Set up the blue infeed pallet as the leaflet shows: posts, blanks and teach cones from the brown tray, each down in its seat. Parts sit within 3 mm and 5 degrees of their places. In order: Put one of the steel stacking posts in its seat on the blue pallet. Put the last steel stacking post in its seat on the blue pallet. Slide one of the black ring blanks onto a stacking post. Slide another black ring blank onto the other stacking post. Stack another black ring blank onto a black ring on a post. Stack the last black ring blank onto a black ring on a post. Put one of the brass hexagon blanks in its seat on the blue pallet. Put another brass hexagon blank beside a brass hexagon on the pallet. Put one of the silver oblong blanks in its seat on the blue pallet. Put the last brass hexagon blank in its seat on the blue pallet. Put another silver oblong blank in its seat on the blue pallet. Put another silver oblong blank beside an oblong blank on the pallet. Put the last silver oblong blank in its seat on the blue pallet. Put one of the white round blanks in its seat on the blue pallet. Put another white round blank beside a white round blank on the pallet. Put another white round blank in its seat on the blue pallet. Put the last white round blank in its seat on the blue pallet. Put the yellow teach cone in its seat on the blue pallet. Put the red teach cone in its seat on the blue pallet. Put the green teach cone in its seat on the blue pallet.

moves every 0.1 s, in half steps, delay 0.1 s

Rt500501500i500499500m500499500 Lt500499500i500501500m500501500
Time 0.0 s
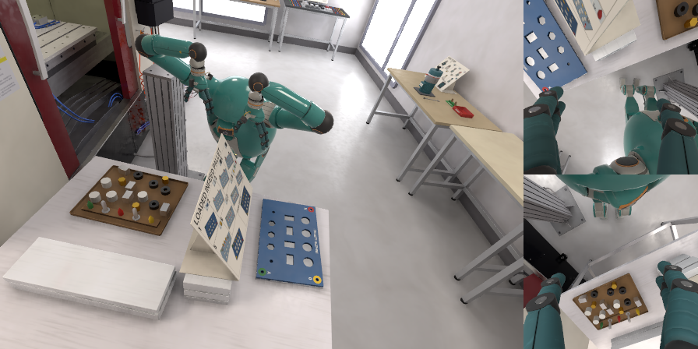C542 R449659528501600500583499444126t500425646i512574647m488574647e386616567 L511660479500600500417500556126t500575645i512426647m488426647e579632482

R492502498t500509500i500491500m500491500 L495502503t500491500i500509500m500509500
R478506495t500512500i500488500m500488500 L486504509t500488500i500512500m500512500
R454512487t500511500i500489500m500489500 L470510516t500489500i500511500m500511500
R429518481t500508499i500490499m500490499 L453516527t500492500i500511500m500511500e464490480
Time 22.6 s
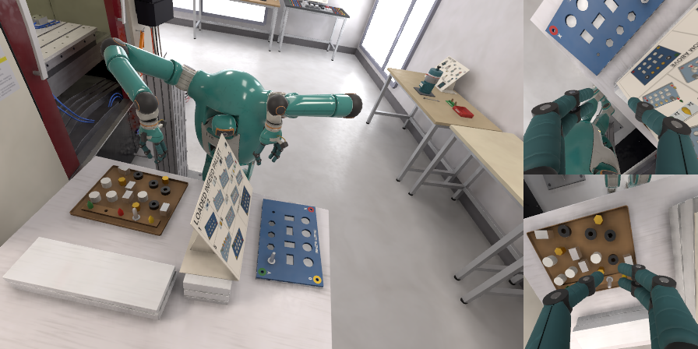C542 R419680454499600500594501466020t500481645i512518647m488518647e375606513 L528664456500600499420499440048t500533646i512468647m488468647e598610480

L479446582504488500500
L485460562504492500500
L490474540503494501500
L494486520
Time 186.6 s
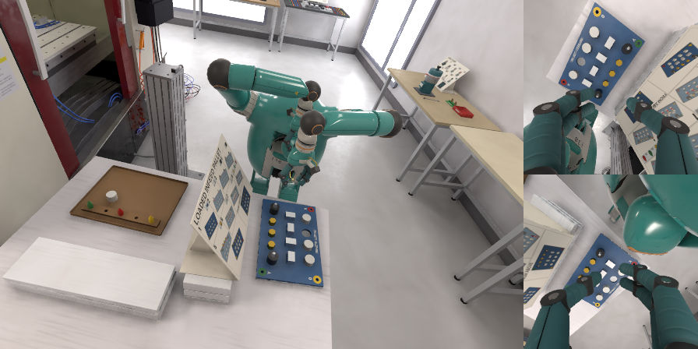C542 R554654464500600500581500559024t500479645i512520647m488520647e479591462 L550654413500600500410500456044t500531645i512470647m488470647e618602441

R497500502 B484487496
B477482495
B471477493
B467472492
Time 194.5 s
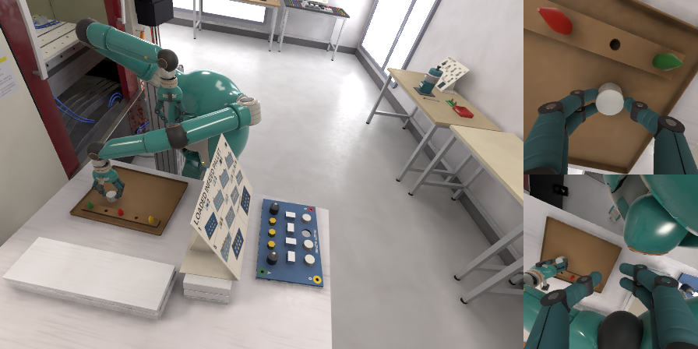C542 R431654483500600500596500528024t500479645i512520647m488520647e360591508 L371732446499600500401499490032t500525645i512475646m488476646e443653456

hold
L500498500
L500484500
L500466500
L499436498
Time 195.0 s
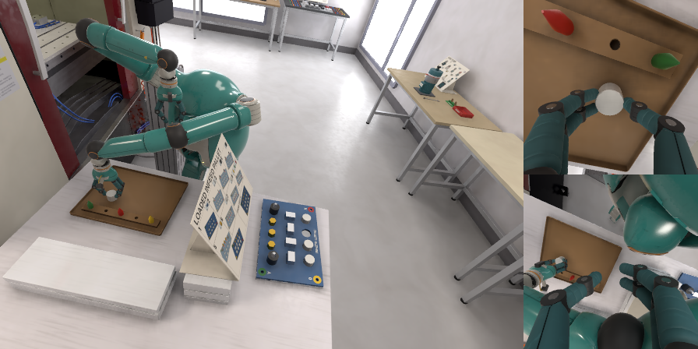C542 R431654483500600500596500528024t500479645i512520647m488520647e360591508 L371730446499600500401499490031t500525645i512476646m488476646e443652456

L503410498501500497500
L511396495
L520394494
L533396489e538422474
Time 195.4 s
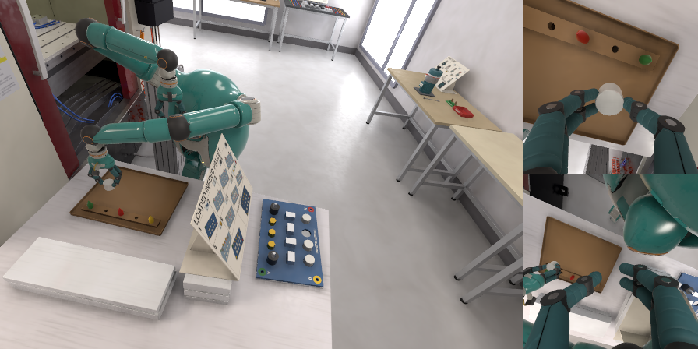C542 R431654484500600500596500528024t500479645i512520647m488520647e360591508 L373711446500600500401500490031t500525645i512476646m488476646e445641453

R501502497 L544402487
R500510493 L551406484
R499520487500502500500 L556406484
R497536473500506500500 L555406482
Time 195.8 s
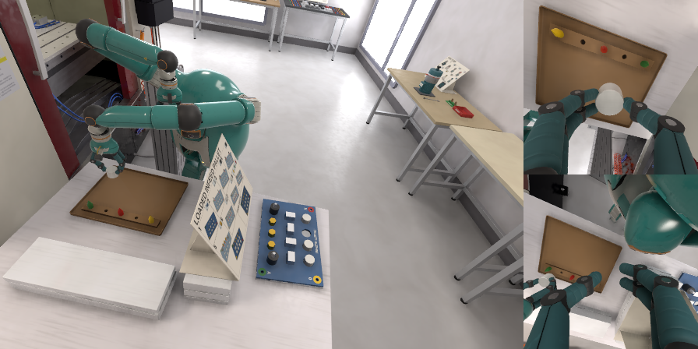C542 R431655482500600500596500528024t500479645i512520647m488520647e360592507 L383690443500600500401500490031t500525645i512476646m488476646e455625446

R499552461500508500500 L553406483
R498564452500510500500 L554406485
R498568449500510500500e509532466 L554406485
R497570447500510500500e510532468 L556406484
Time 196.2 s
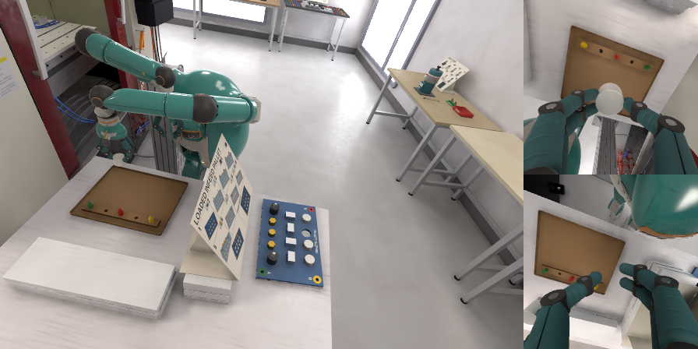C542 R430667474500600500598500522024t500479645i512520647m488520647e361597501 L395669440500600500401500490031t500525645i512476646m488476646e467613442

R497572447500510500500e509538466 L556406484499500498500
R497568447497510499500e511536469 L554406485
R497572447499510498500e511540469 L553408483
R497570447500510500500 L553404483
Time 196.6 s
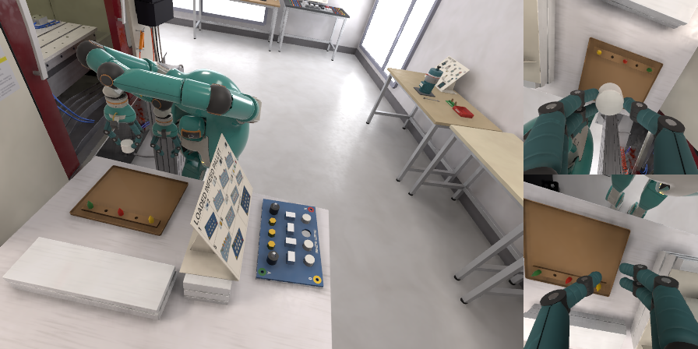C542 R430683462500600500599500514024t500479645i512520647m488520647e363605494 L407649436500600500401500490031t500525645i512476646m488476646e478603442

R497568447498510501500 L553406483
R495568444497510499500 L554410485
R493564440499510498500 L550416485
R490558435500510500500 L537436488e520468520
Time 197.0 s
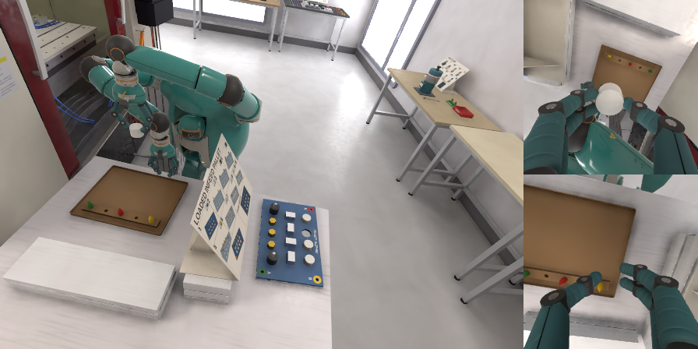C542 R429699448500600501600500506024t500479645i512520647m488520647e367618486 L420627432500600500401500489031t500525645i512476646m488476646e488594445

R487552430498510501500e521540477 L523456492e512468523
R482538426497510499500e520534480 L511480495e504482514
R476526421497510499500e520534483 L503492501
R473524420500510500500e523538483 L500502500
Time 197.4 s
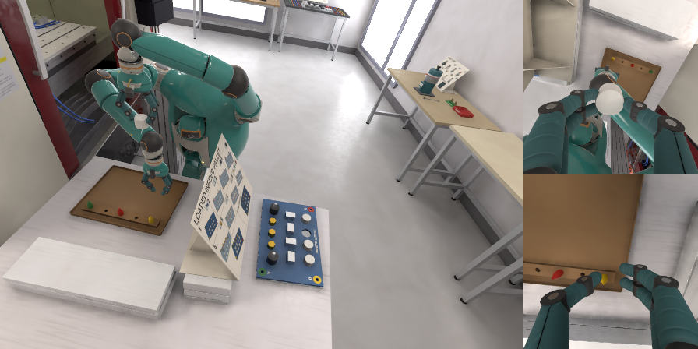C542 R425708435500600500600500499024t500479645i512520647m488520647e371625482 L423621431500600500401500489031t500525645i512476646m488476646e490590448

R475526426498508501500
R480542446498506501500
R489556467
R495548484
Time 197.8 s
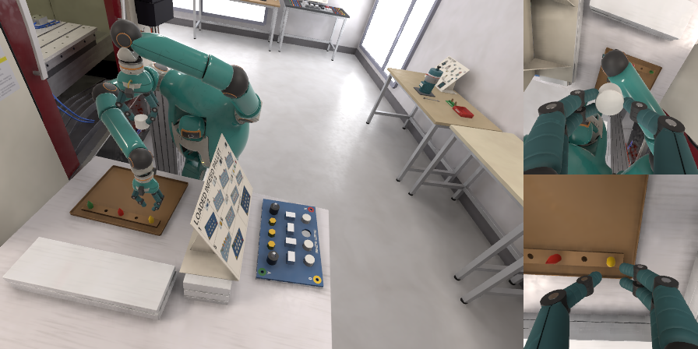C542 R420716421500600501600500493024t500479645i512520647m488520647e376634478 L423621431500600500401500489031t500525645i512476646m488476646e490590448

R498530497
R498514501
hold
hold
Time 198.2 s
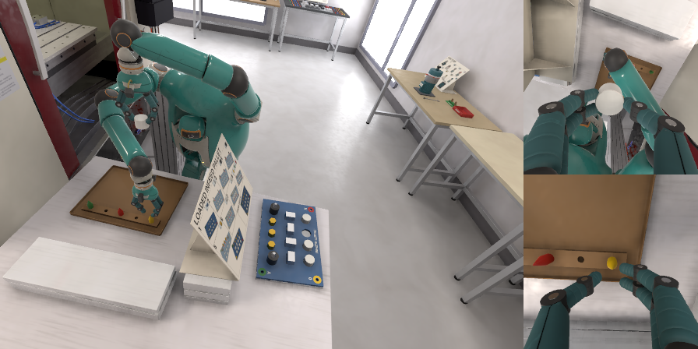C542 R420722420500600500600500493024t500479645i512520647m488520647e377639477 L423621431500600500401500489031t500525645i512476646m488476646e490590448

hold
hold
R500510500499502498500
R500522500
R500540500e507520496
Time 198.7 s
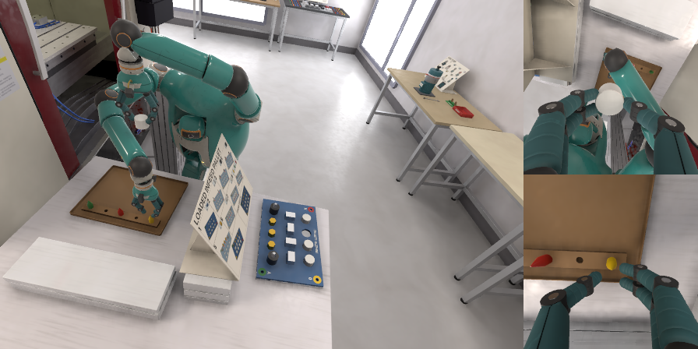C542 R420723420500600500600500492024t500479645i512520647m488520647e377640477 L423621431500600500401500489031t500525645i512476646m488476646e490590448

R502548499t500503500i500496500m500496500e511524495
R502544499t500504500i500495500m500495500
R500530500t500504500i500495500m500495500
R500514500t500504500i500495500m500495500
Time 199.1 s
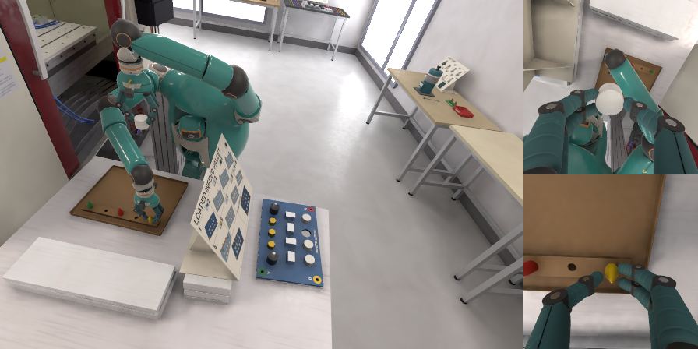C542 R420733420500600500600500492017t500482645i512516647m488516647e379646477 L423621431500600500401500489031t500525645i512476646m488476646e490590448

Rt500504500i500495500m500495500
Rt500502500i500499500
Rt500503499i500497499m500498499
Rt500506497i500494497m500497498
Rt500509496i500492496m500495497
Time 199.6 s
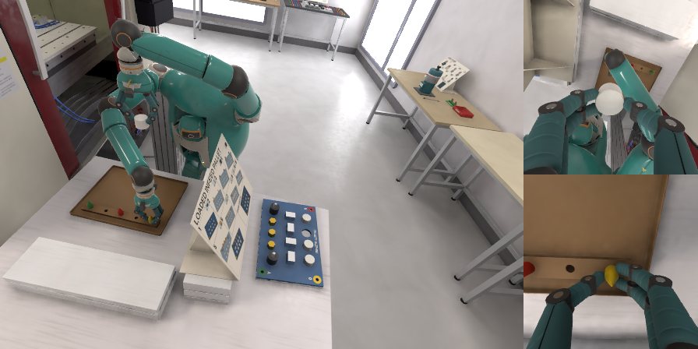C542 R420733420500600500600500492013t500484646i512515647m488512647e379646477 L423621431500600500401500489031t500525645i512476646m488476646e490590448

hold
Rt500509497i500492497m500495498
R500498500 L499498503
R500486500 L496500509
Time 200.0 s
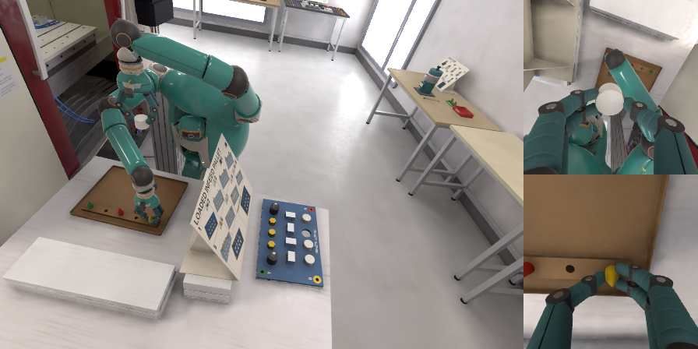C542 R420733420500600500600500492010t500485645i512514646m488511646e379646477 L423621431500600500401500489031t500525645i512476646m488476646e490590448

R500468500t500508497 L495500522500502500500
R500438500 L491500541
R498414504e490444506 L486498561500504500500
R492404517501502502500e478432514 L483500575500504500500
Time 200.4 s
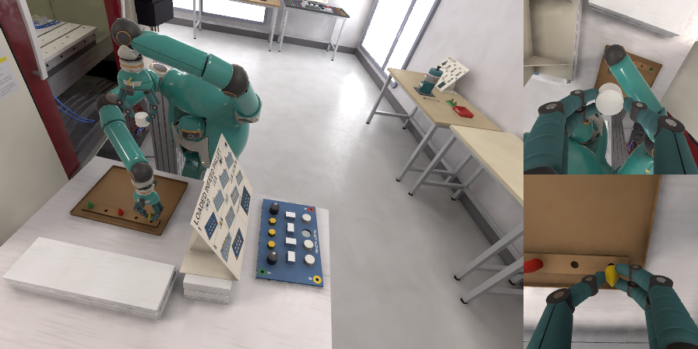C542 R420726420500600500600500492010t500485645i512514646m488511646e377642477 L422621436500600500400500490031t500525645i512476646m488476646e490589449

R483406532e462430522 L480500581500504500500
R470426557t500509496i500491497e440438533 L479502582500504500500
R458442576502502499500t500510496i500490497m500494498e429442545 L479498582500506500500
R455454585502504499500t500512495i500489496m500493498e425448554 L480498584
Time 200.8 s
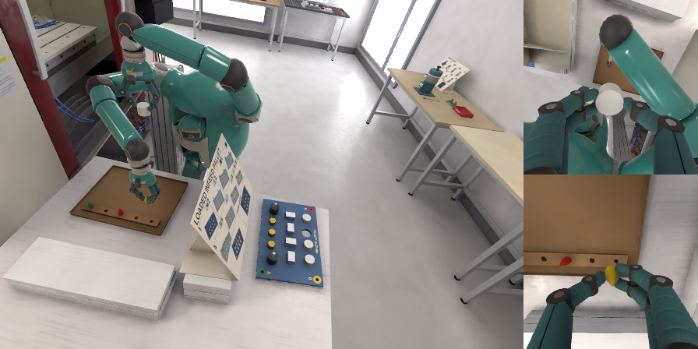C542 R416707427500600500600500492010t500485645i512514646m488511646e369627482 L418621453500600499400500493031t500525645i512476646m488476646e488586453

R454462588i500488495m500492497e429454557 L481500583503504501500
R453464587503502501500 L483500575503506501500
R456466580503504501500 L485500566
R467472561 L489498550500502500500
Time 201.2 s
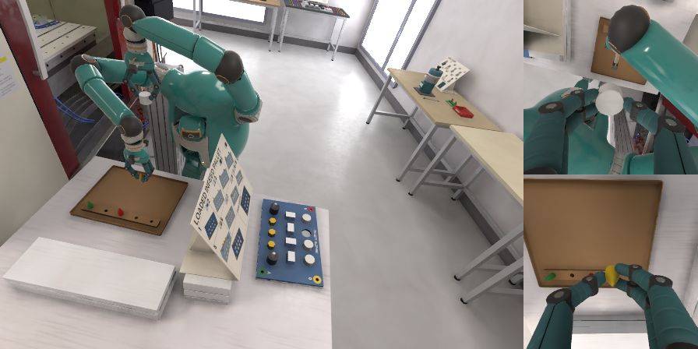C542 R406698446500600500599500490009t500486645i512514646m488511646e353617494 L414621470500600500400500498031t500525645i512476646m488476646e484583458

R479484542 L493500530500502500500
R490492518t500510496i500490496m500494498 L497500514
Rt500508497i500492497m500496499
hold
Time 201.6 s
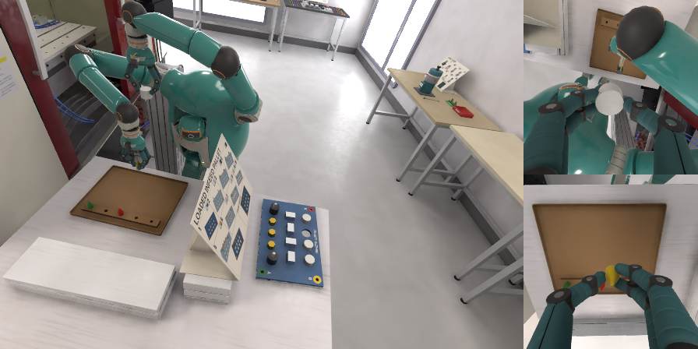C542 R401693455500600500599500488010t500486645i512514646m488511646e347613502 L412621478500600500400500499031t500525645i512476646m488476646e481581461

hold
Ri500491497
B496502506
B490505518
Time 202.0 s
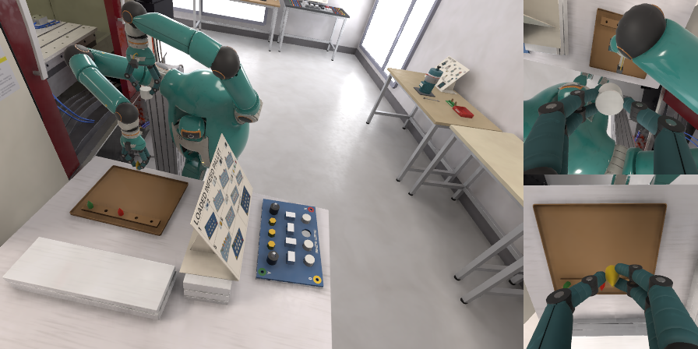C542 R401693455500600500599500488010t500486645i512514646m488512646e347613502 L412621478500600500400500499031t500525645i512476646m488476646e481581461

B483508531
B477512543
B471514552
B466516561
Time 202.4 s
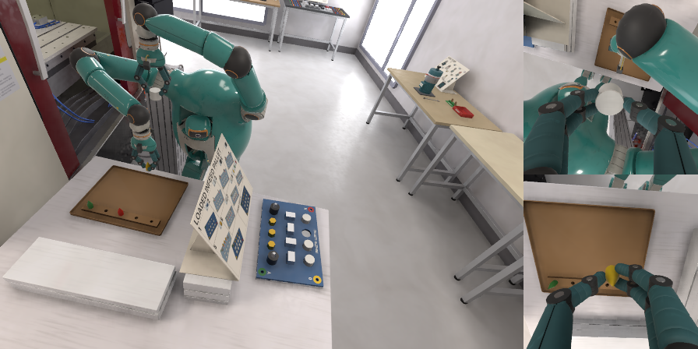C542 R414693455500600501600500497010t500486645i512514646m488512646e356614497 L422621479500600500400500491031t500525645i512476646m488476646e494581468

B462517569
B460518573
R499500503 B458519577
B458519577
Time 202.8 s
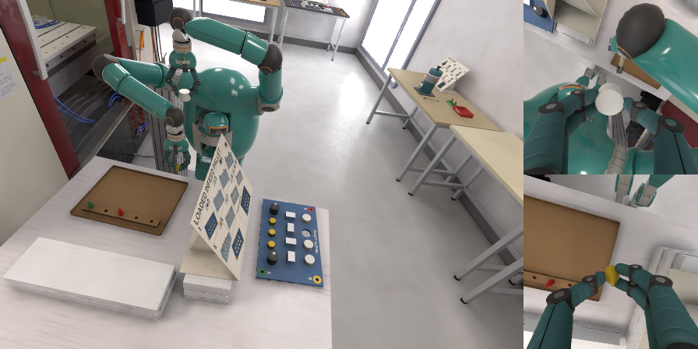C542 R445693460500600501599500517010t500486645i512514646m488512646e380614490 L448621485500600500404500471031t500525645i512476646m488476646e520581489

B458519575
B460518571
R498500501499500498500 B464517565
B468515558
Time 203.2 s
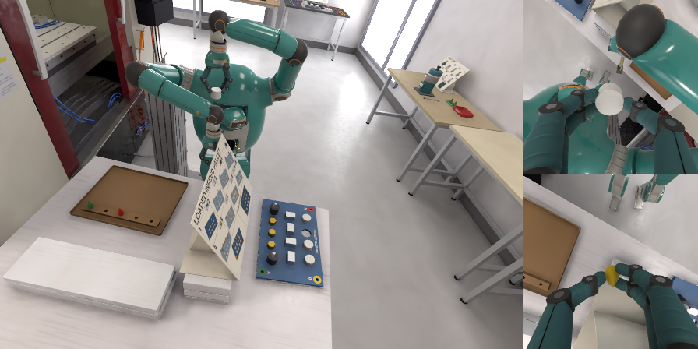C542 R478693474499600500592500539010t500486645i512514646m488512646e407614488 L476621499500600500413500450031t500524645i512476646m488476646e545581518

B474513549
B480510538
B486507526
B493503513
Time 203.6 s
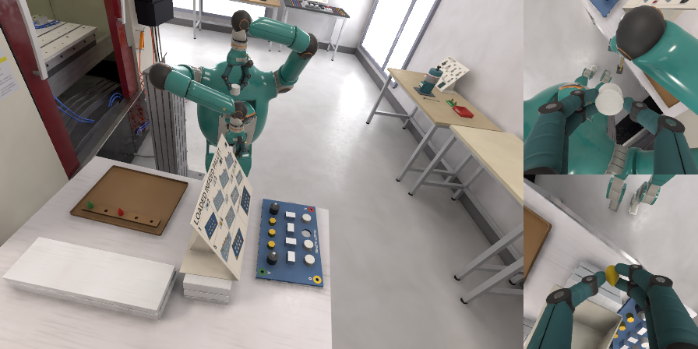C542 R497693487500600500585500552010t500486645i512514646m488512646e425614489 L492621511500600500422500437031t500524645i512476646m488476646e557581540

B501502505
B510505505
B520510510
B530515516
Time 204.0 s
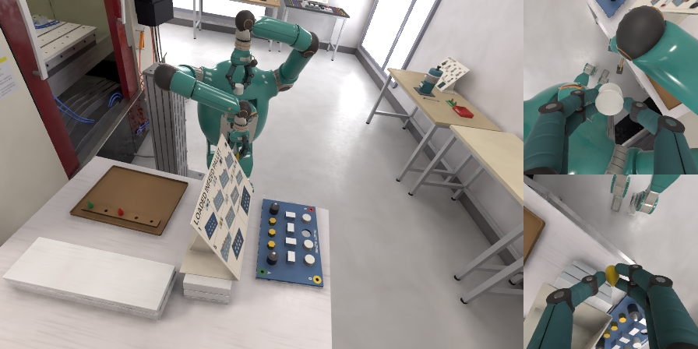C542 R502693487501600500584500555010t500486645i512514646m488512646e432614485 L495621511500600500424500435031t500525645i512476646m488476646e562581541

B538519521
B545523525
B550526528
B555528530
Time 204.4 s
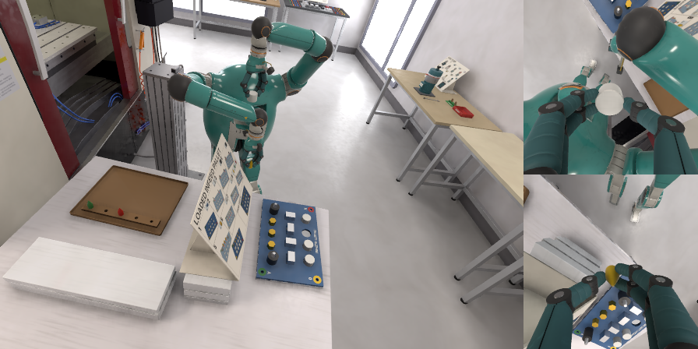C542 R519694475500600500580500559010t500486645i512514646m488512646e447614472 L511621499500600500428500431031t500525645i512476646m488476646e574581534

B558530532
R503500498 B559531532
B559531532
B558529532
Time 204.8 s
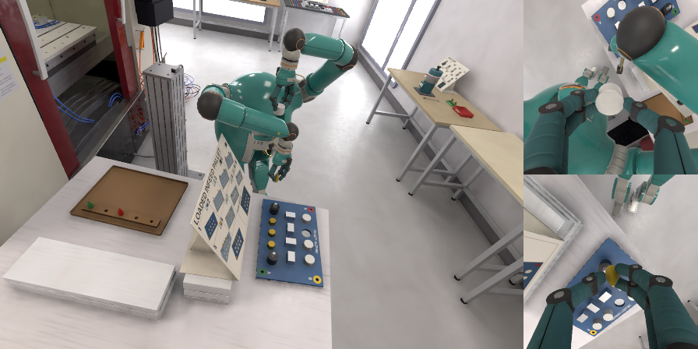C542 R553694456500600500574500568010t500486645i512514646m488512646e486614442 L543621478500600500436500424031t500525645i512476646m488476646e604581519

B553527530
B548525527
B542521522
B535517518
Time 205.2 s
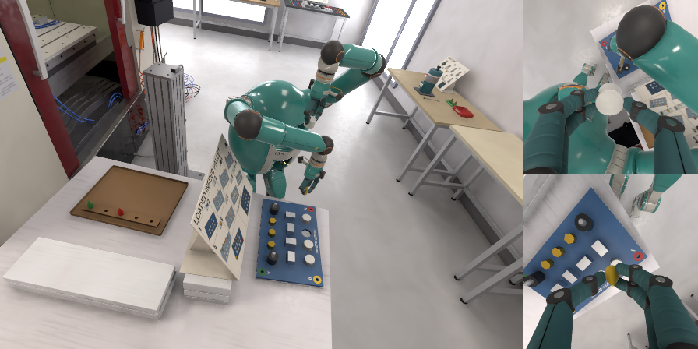C542 R579694444500600500568500573010t500486645i512514646m488512646e508614428 L567621466500600500442500419031t500525645i512476646m488476646e621581513

B525512514
B515508509
B506503504
hold
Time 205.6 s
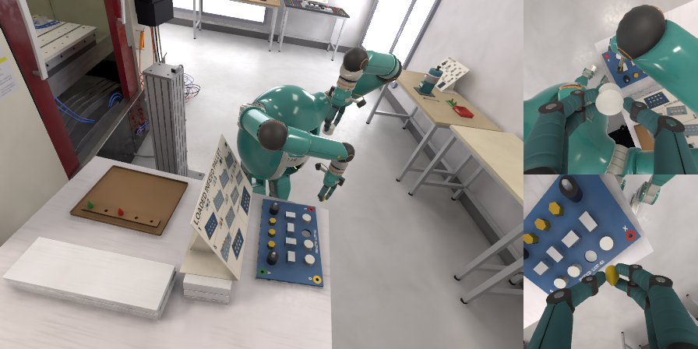C542 R594694438500600500565500576010t500486645i512514646m488512646e524614419 L581621459500600500445500416031t500525645i512476646m488476646e633581509

hold
hold
hold
hold
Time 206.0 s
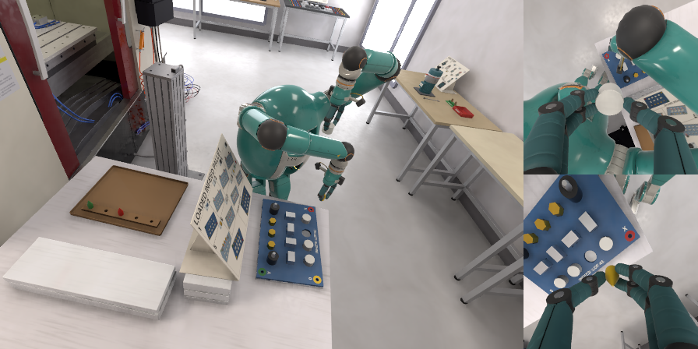C542 R593693439500600500565500576010t500486645i512514646m488512646e524613419 L580621460500600500445500416031t500525645i512476646m488476646e633581509

hold
hold
hold
hold
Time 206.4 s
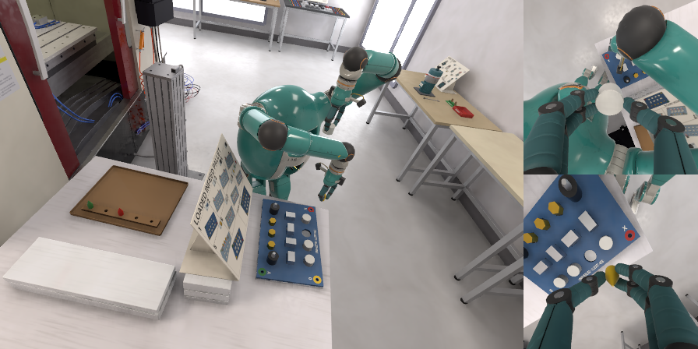C542 R594693439500600500565500576010t500486645i512514646m488512646e524614419 L580621460500600500445500416031t500525645i512476646m488476646e633581509

R501502490 L501514494
R498504478 L501534487500502500500
R496510456500502500500 L503562475500504500500
R495514437 L505582464500506500500
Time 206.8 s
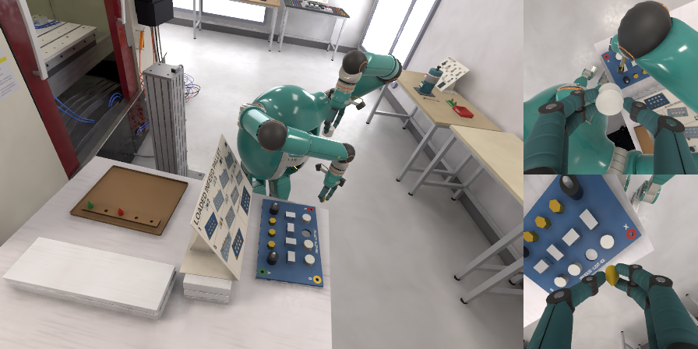C542 R593694437500600500565500576010t500486645i512514646m488512646e524614419 L581624459500600500445500416031t500525645i512476646m488476646e634582507

R497518424500502500500 L507594458500506500500
R496518419 L507598458500506500500
R494518416500502500500e489518493 L506600461500506500500e505540464
R493518414e491516494 L505600459501506502500e501542464
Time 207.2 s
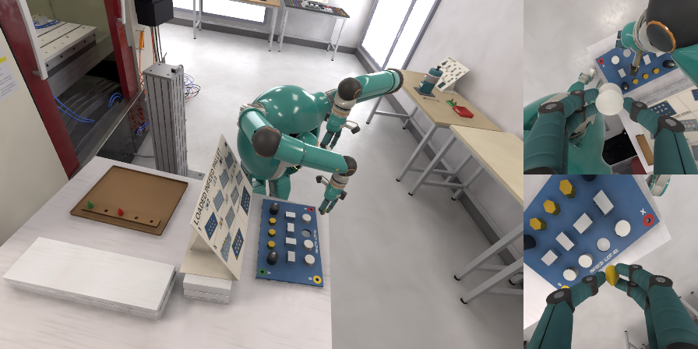C542 R592697421500600500566500575010t500486645i512514646m488512646e520619416 L582644450500600500441500419031t500525645i512476646m488476646e637591500

R494518416497502499500 L505598459501506502500
R494520416 L507602458500506500500
R496516415499502498500 L507598458499506498500
R494518416499504498500 L505596459500506500500
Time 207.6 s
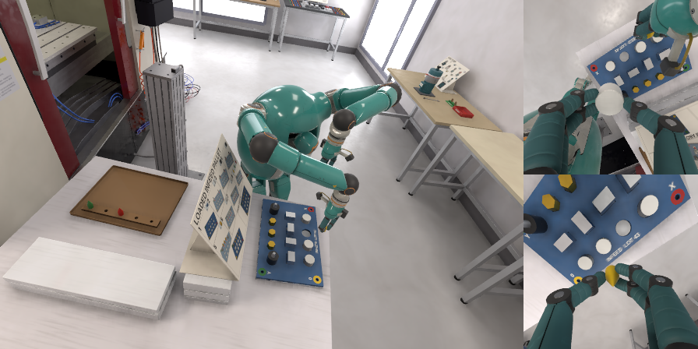C542 R591702403500600500567500574010t500486645i512514646m488512646e519624415 L583666441500600501438501422031t500525645i512476646m488476646e637601491

R494518416t500509496i500489495 L505598459498506501500
R495518418498502501500t500508497i500490496m500496499e522524498 L507598458498506501500
R495524418498502501500e531528500 L507600458500506500500
R496532422e533536500 L506600461500506500500
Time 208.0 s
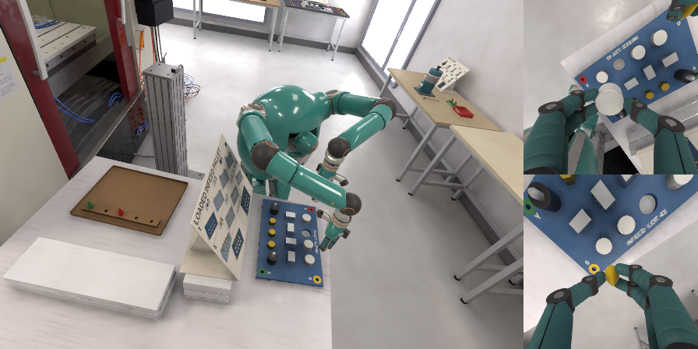C542 R589706385500600500568500573010t500486645i512514646m488512646e522630414 L584687432500600502434501425031t500525645i512476646m488476646e635614483

R497548436497502499500 L504600465498506501500
R498566456t500510496i500489496m500495498 L503602472498504501500
R501572476t500512495i500488495m500493497 L503602482
R501566490i500487495 L501594490
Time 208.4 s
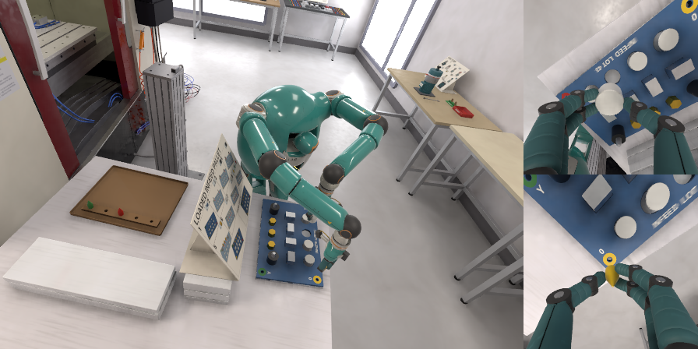C542 R588716371500600500569500572010t500486645i512514646m488512646e529640414 L586710424500600502431502428031t500525645i512476646m488476646e631629478

R501550497t500508497i500490497m500497499 L501572497
R500532500 L500548500
R501514502 L500522500
Ri500490496
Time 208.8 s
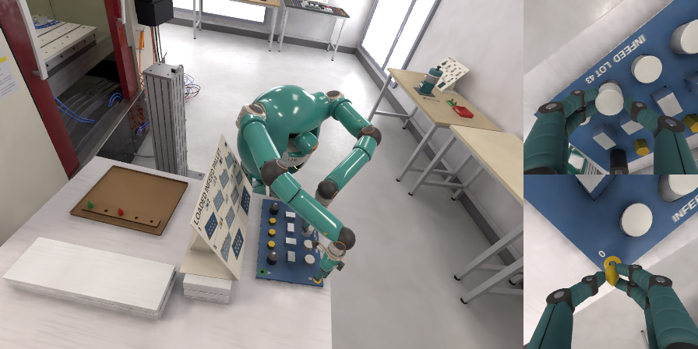C542 R588727369500600499569501572010t500486645i512514647m488512646e531647414 L586726423500600502431501428031t500525645i512476646m488476646e629640476

L500500500
hold
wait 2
R500500500 L500502500499502498500
L498506501
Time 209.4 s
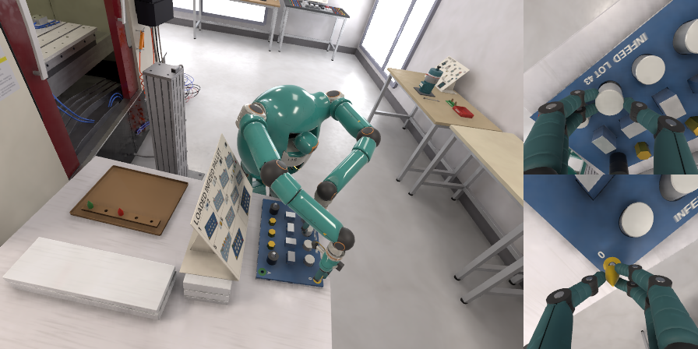C542 R588728370500600499569501572010t500485645i512514647m488512646e531648414 L586727423500600502431501428031t500525645i512476646m488476646e629640475

L498510501497500499500
R500500500502500499500 L500514500
R499504503505500497500 L500518500
R498508504510500496500 L498518501
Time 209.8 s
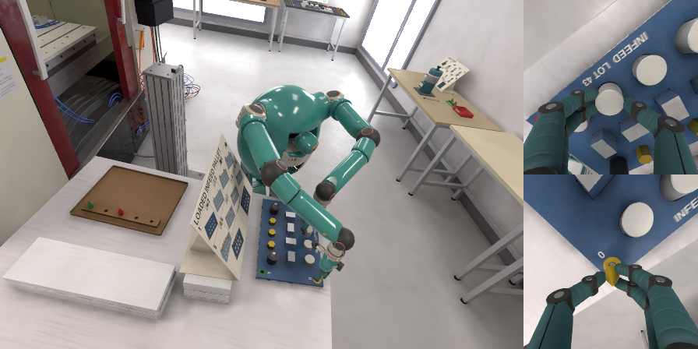C542 R588728369500600499569500572010t500485645i512514647m488512646e531648414 L586729423501600500431501428031t500525645i512476646m488476646e629641475

R498512501 L500512500
R500516500
R500518500
R500518500 L500502500
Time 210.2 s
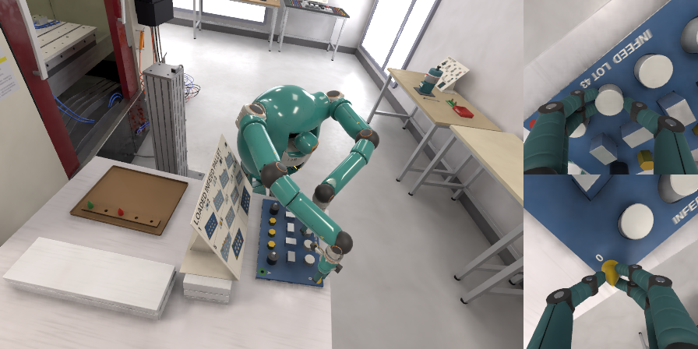C542 R588730370502600504569496572010t500485645i512514647m488512646e532650414 L586731423501600500431501428031t500524645i512476646m488476646e629642475

R500512500
hold
Rt500509496i500489495m500495498
Rt500511495i500488495m500494498
Rt500509496i500491496m500495498 Lt500488497i500511497m500509498
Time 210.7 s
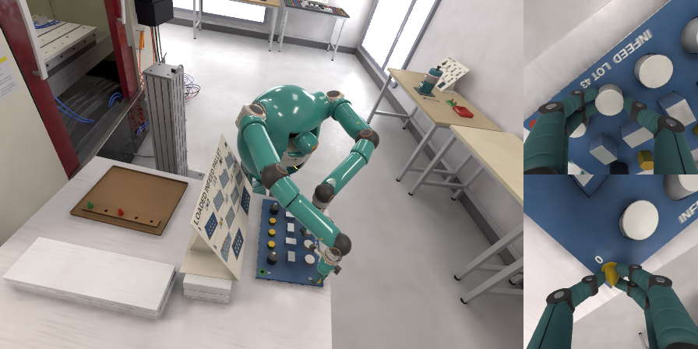C542 R588732370502600503569496572010t500486645i512513646m488511646e532652415 L586731423501600500431501428031t500524645i512476646m488476646e629642475

Rt500503499i500497499m500499500 Lt500496499i500504499m500503499
R500500500t500499500i500501500m500501500 L500500500t500501500i500499500m500499500
Rt500498500i500502500m500503500 Lt500502500i500498500m500498500
R500498500t500497500i500503500m500504500 Lt500503500i500497500m500497500
R500482500t500497500i500504500m500504500e496482498 L500490500t500503500i500497500m500497500
R500464500t500497500e493470497 L500476500m500497500e498478501
R500440500t500499500m500504500e488460496 L500456500t500502500i500498500
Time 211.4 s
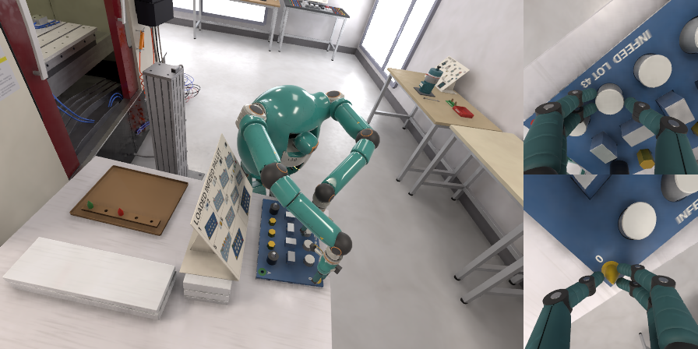C542 R588729370502600503569496572019t500481645i512518647m488516646e531649414 L586729423501600500431501428040t500529645i512472646m488472646e629640475

R497422502498502501500t500499500e482450497 L501438502t500502500m500498500
R494410520497504502500e469436496 L503426508i500499500
R490408540497508502500e456426497 L505422518500496500500t500497500i500504500m500503500
R482426566498514504500 L510434541501492502500m500504500
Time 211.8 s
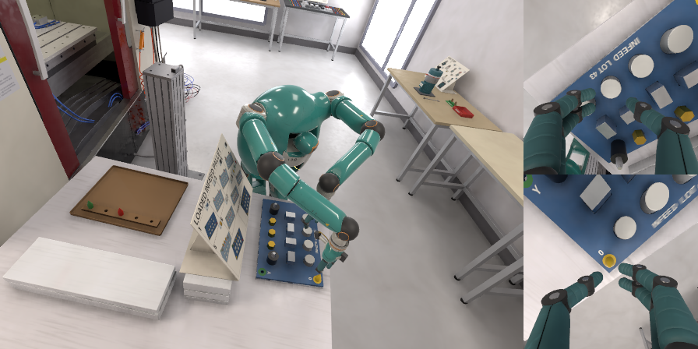C542 R587712373501600501571498571021t500480645i512519647m488519646e527639413 L586716424501600500431500428043t500531645i512471646m488471646e630633477

R478444585499518503500 L514450560501490502500t500496500i500505500
R476452596500520500500 L517464572502488499500t500496500i500504500m500504500
R475456599502522499500e447448510 L517474579502486499500t500496500i500504500m500504500
R473458600503522501500e456450513 L519478583502484499500t500496500i500504500
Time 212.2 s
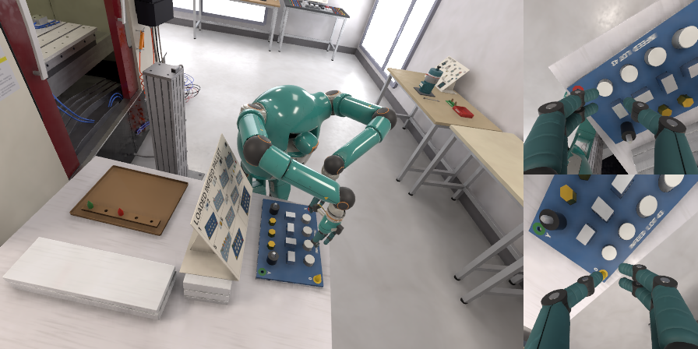C542 R583700391501600499580500560022t500480645i512519647m488519646e514626414 L589706438501600500437500422033t500526645i512476646m488475646e639621482

R475458599503522501500 L520480580503486501500t500497500m500504500
R477458598503522501500 L520482580503486501500t500497500i500503500m500502500
R477458598503520501500 L518480581502486499500t500499500i500501500
R475458599501520502500e477458519 L518480581502486499500t500495499i500504499m500503499
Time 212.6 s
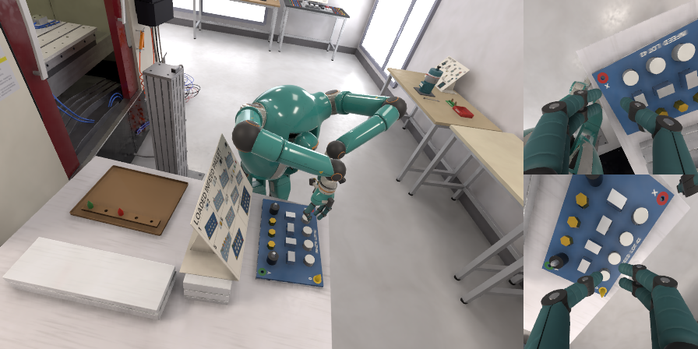C542 R578691412501600500588500547022t500480645i512519647m488519646e505616417 L593701455500600500446500416025t500522645i512480646m488479646e648612491

R475458599501522502500 L518480581501486502500t500500501i500500501m500501500
R477458598503522501500 L519480583503486501500t500496499i500503499m500503499
R477460598503522501500 L518480581502486499500t500502501i500498501m500499501e523464547
R476460596501520502500 L517482575502486499500m500499501e519468545
